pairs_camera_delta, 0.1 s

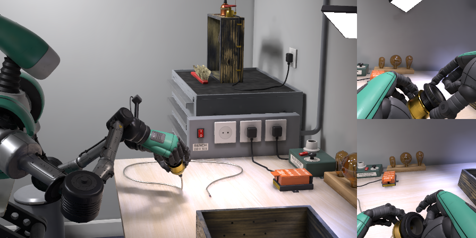R -14 116 1781, 24 63 74, 95 -1 -30, 44, tips 15 6 124, 15 87 125, 6 43 74, -10 40 66, -21 39 59. L -7 138 1815, 39 72 -57, -90 43 -8, 40, tips 15 -19 124, 21 -73 125, 4 -75 125, -12 -68 122, -28 -70 109. Camera 1455, 0 -97 -24

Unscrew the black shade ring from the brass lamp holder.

R: position x=-1 y=+1 z=+1 rotation rx=-0.3 ry=-0.3 rz=+0.0 grip=+1 thumb thumb_x=+0 thumb_y=+0 thumb_z=+0 index index_x=+0 index_y=+0 index_z=+0 middle middle_x=+0 middle_y=+0 middle_z=-1 ring ring_x=+0 ring_y=+0 ring_z=+0 little little_x=+0 little_y=+0 little_z=+0 | L: position x=+0 y=+0 z=+0 grip=-15 thumb thumb_x=+3 thumb_y=-20 thumb_z=-4 index index_x=+0 index_y=+13 index_z=-3 middle middle_x=+0 middle_y=+5 middle_z=-1 ring ring_x=+0 ring_y=+0 ring_z=+0 little little_x=+0 little_y=+0 little_z=+0
